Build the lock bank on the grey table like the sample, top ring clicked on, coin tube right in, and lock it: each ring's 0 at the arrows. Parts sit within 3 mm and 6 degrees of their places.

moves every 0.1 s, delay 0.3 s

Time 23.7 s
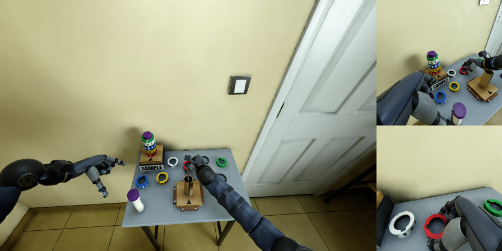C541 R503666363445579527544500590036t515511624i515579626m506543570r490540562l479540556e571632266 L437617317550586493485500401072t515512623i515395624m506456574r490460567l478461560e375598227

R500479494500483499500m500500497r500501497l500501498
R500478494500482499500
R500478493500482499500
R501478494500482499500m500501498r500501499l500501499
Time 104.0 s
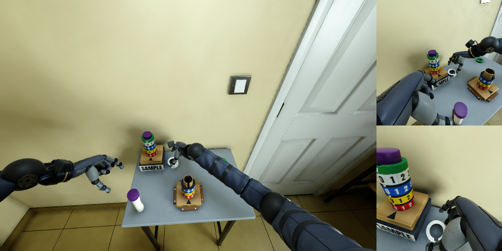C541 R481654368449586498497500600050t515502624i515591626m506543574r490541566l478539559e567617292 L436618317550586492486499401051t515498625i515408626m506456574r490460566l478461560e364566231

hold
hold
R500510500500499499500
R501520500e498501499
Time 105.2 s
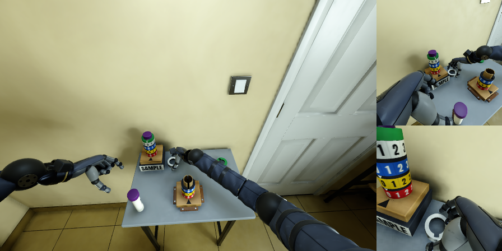C540 R481667369450587496493500600050t515502624i515591626m506543574r490541566l478539559e565618291 L436618317550586492486499401051t515498625i515408626m506456574r490460566l478461560e364566231

Rt500512500i500490500
Rt500511500i500490500
Rt500510500i500490500
Rt500499500i500499500
Rt501504500i501496500m500500498r500500499l501500499
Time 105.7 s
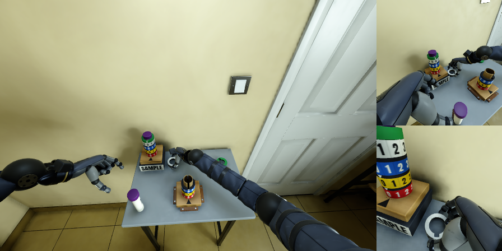C540 R481667369450587496493500600040t515509625i515585626m506543574r490541566l478539559e565618291 L436618317550586492486499401051t515498625i515408626m506456574r490460566l478461560e364566231

Rt501509499i501492499m500500497r500500497l501500497
Rt501511499i501490499m500500497
R500497500t500512499i500488499m500500497r500500497l501500497
R500491499t500512499m500500497r500500497
R502482495501501500500i501488499m500500497l500501498
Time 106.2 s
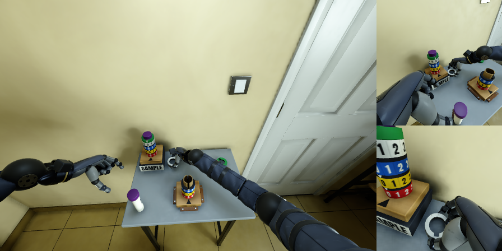C540 R481667369450587496493500600035t515513625i515581626m506543572r490541564l479539557e565618291 L436618317550586492486499401051t515498625i515408626m506456574r490460566l478461560e364566231

R506473488501503500500m500500497r500500497l500500498
R509465481501505501500
R511460477502505501500m500500497r500501497l500501498
R512457475502505500500e520502492
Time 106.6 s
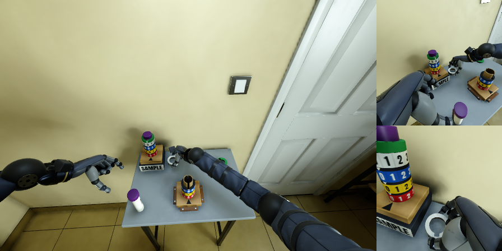C541 R481661368450587498494499600034t515513625i515581626m506544568r490540561l479540554e567618291 L436618317550586492486499401051t515498625i515408626m506456574r490460566l478461560e364566231

R512457475502505500500m500500497r500501498e517500494
R512460474502505501500e514500494
R512465472502505501500m500501498r499501499l500501499e513502492
R514473470502505500500e512504489
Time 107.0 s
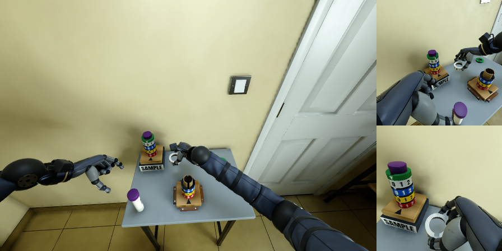C540 R486643358450586505502496600034t515513625i515581626m506544565r490541558l479541552e575620287 L436618317550586492486499401051t515498625i515408626m506456574r490460566l478461560e364566231

R516481467502505500500e513505485
R518491463502505500500e516508480
R519500460502505500500e518510473
R518505462502505500500e517509471
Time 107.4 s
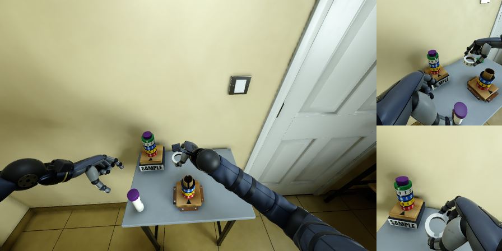C541 R493629346449585513511492599035t515513625i515581626m506544563r490542557l478542551e581621282 L436618317550586492486499401051t515498625i515408626m506456574r490460566l478461560e364566231

R515507467501504500500e516506473
R510507477501502500500e511504480
R504504490500501500500e505502491
hold
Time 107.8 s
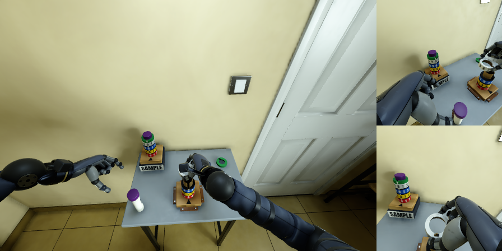C540 R500628331450585519518488598035t515513625i515581626m506545563r490542556l478542551e588624272 L436618317550586492486499401051t515498625i515408626m506456574r490460566l478461560e364566231

hold
hold
R499500501
R498501502501500499500
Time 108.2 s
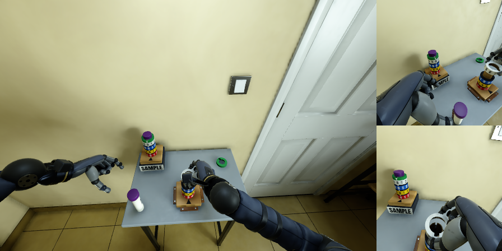C540 R503630325450584521520488597035t515513625i515581626m506545563r490542556l478542551e591626266 L436618317550586492486499401051t515498625i515408626m506456574r490460566l478461560e364566231

R498505501
R499510500
R500512500
R501511500
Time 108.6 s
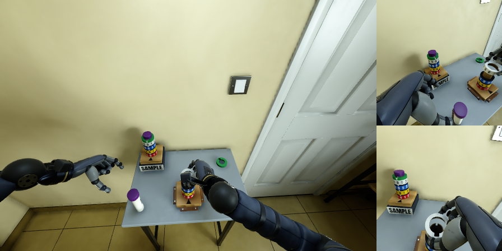C540 R502630326451585521520487597035t515513625i515581626m506545563r490542556l478542551e591626267 L436618317550586492486499401051t515498625i515408626m506456574r490460566l478461560e364566231

R501509500
R500506500
R500503501
R500501502
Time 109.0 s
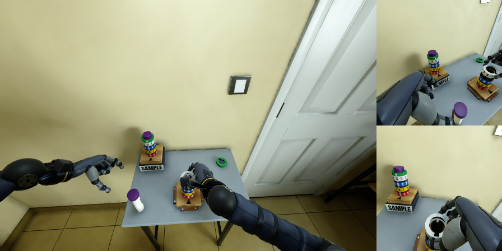C540 R502634326451585521520487597035t515513625i515581626m506545563r490542556l478542551e591626264 L436618317550586492486499401051t515498625i515408626m506456574r490460566l478461560e364566231

R500501502498500500500
R500501501496500500500
R500502501494500500500
R500502501494500499500
